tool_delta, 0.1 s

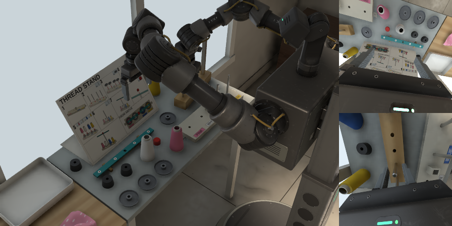R 82 1203 1518, 7 98 16, 91 0 -42, 36. L -116 989 1205, 0 100 0, -63 0 -78, 110. Camera 1309, 0 68 74, 100 0 0

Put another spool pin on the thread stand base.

R500500500500500500464 L500500500
